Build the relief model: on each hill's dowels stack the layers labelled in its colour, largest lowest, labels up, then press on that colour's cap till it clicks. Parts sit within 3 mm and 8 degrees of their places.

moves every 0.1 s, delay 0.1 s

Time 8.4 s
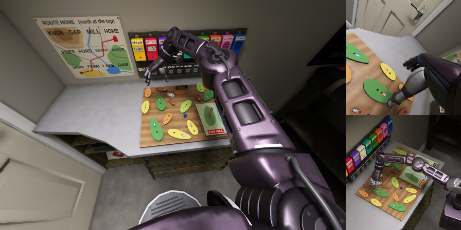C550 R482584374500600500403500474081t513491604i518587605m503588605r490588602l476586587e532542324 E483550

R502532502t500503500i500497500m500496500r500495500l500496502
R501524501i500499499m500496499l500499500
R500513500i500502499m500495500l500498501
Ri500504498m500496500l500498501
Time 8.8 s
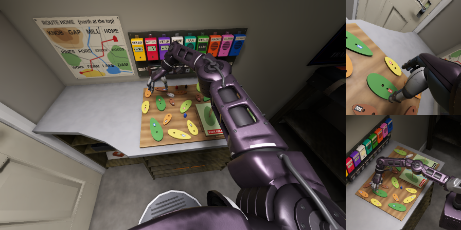C550 R483598375500600500403500474069t513499605i517578607m503583605r490580602l476582589e531549324 E483550

Ri500504498
Ri500504498l500499501
Rt500515501i500501500m500496500
R499499498500501500500t500501499i500504498m500499500
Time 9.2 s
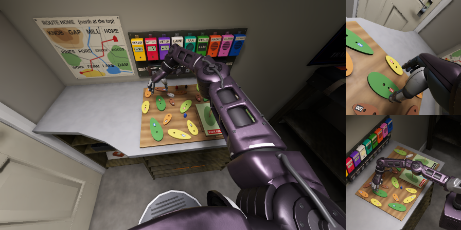C550 R483599375500600500403500474067t513499605i517579607m503579605r490580602l476580590e531550324 E483550

Ri500504498m500501500
R500501499t500493499
R500508499
R499516499
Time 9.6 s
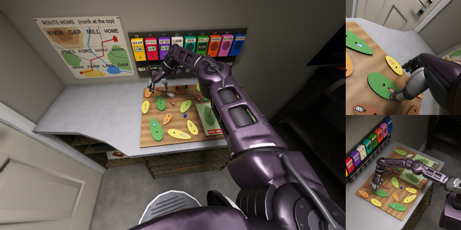C550 R483599375500600500403500475065t513501604i517579607m503578605r490580602l477579590e531550324 E483550

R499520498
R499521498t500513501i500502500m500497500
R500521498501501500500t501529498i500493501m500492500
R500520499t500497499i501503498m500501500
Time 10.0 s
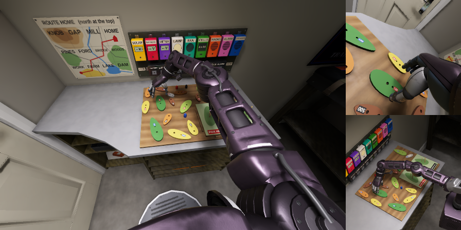C550 R483606375500600500403500475064t513503605i517580607m503578605r490580602l477579590e531554324 E483550

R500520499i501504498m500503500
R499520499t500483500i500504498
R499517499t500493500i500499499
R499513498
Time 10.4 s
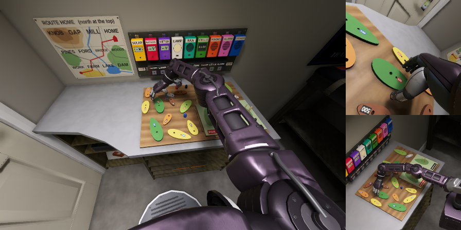C550 R483615375500600500403500476065t513502604i518581605m503578605r490580602l477579590e530560324 E483550

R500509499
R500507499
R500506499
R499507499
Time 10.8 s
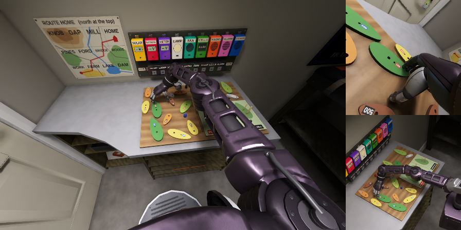C550 R483619376499600500403499476067t513500605i518579605m504579605r490580602l477579590e527563323 E483550

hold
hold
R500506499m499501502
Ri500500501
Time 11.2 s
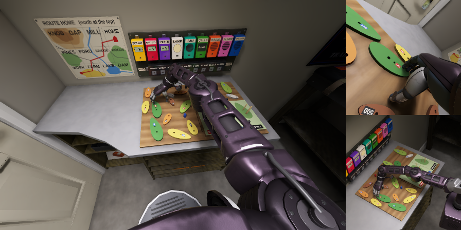C550 R482619376498600501403498476066t513500605i518579605m504578604r490580602l477579590e526564323 E483550

hold
R500501499
R499491498
R497482493
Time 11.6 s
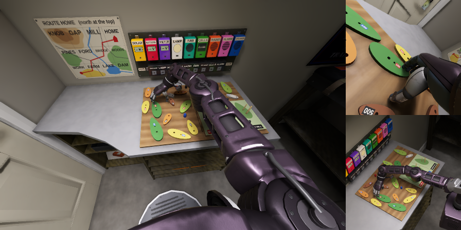C550 R482619376498600501403498476066t513500605i518579606m503578605r490580602l477579590e527563324 E483550

R492476483
R490477474i500500499m500500499
R488480471
R490487477
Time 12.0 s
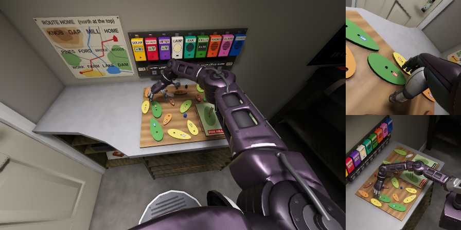C550 R480611370500600501403500476067t513500605i518578606m503579606r490580602l477579590e539555324 E483550

R494493487
hold
hold
hold
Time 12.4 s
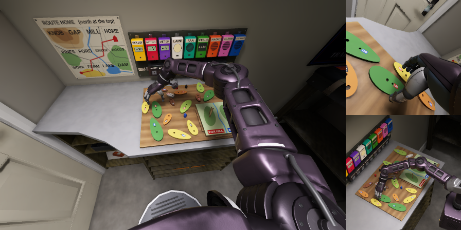C550 R478608364500600501403500476067t513500605i518579605m503579605r490580602l477579590e543551324 E483550

R500505497
R501509495
R502512493
R502512493499500500500
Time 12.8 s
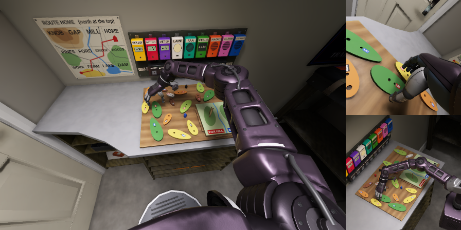C550 R478610363500600501403500476067t513500605i518579605m503579605r490580602l477579590e544552324 E483550

R501513493
R501512494
R501512495
R501512496
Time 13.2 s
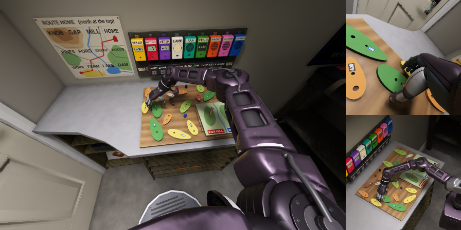C550 R479615361500600499403500476067t513500605i518579605m503579605r490580602l477579590e546555324 E483550

R500509497
R500507498
R500505499
R500504499
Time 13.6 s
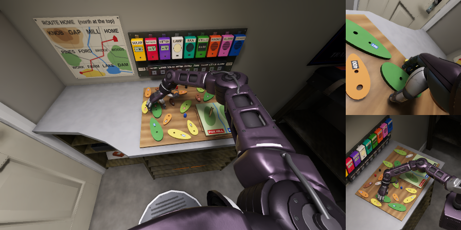C550 R479619361500600499403500476067t513500605i518579605m503579605r490580602l477579590e546557324 E483550

R499503499
hold
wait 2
R500501499
R500502499
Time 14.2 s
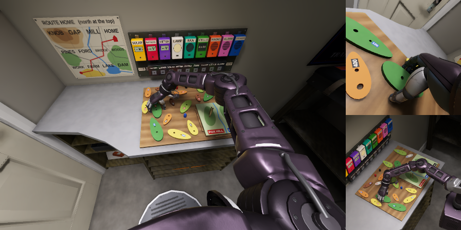C550 R479620361500600500403500476067t513500605i518579605m503579605r490580602l477579590e546558324 E483550

R500502499
hold
hold
R499500499m501499501e500496499
R499499499
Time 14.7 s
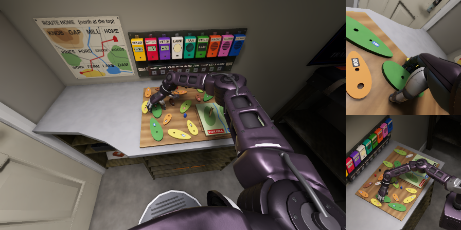C550 R479621361499600500403499476067t513500605i518579605m503579605r490580602l477579590e546559324 E483550

hold
hold
R500499498t501506500i500493501m500501500
Rt502519500i500488501
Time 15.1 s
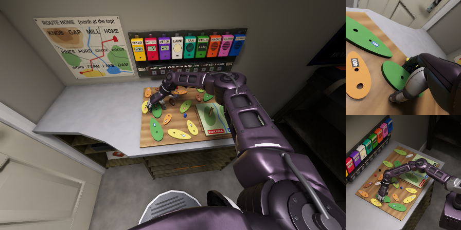C550 R479621361500600500403500476066t513500605i518578605m503579606r490580602l477579590e546558324 E483550

Rt502522501i502495502m500499500
Rt502523499i502487499m500489499
Rt501524497i503487500m499491501
Rt501524497m499488499
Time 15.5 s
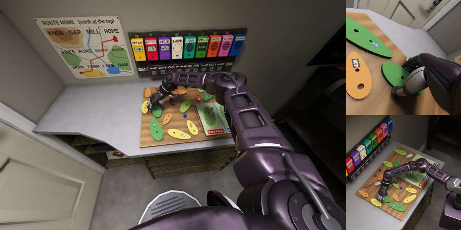C550 R479620361500600500403500476050t514513606i520574606m503576606r490580602l477579590e546557324 E483550

Rt500524497m498488499
hold
hold
R500491499i499487500
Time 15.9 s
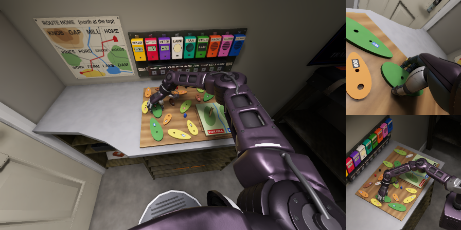C550 R479620361500600500403500476050t514513607i522574606m502576606r490580602l477579590e546557324 E483550

R503482499
R512477497500502500500
R522479494500503500500
R535480491500505500500e540481491
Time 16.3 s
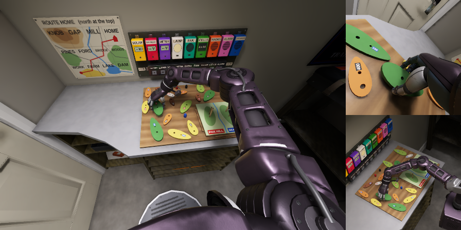C550 R483614360500600500403500478050t513513607i522573607m502575606r489580602l477579590e549554324 E483550

R544479490500507500500
R549478489500508500500
R550479488500508500500
R550479488500508500500
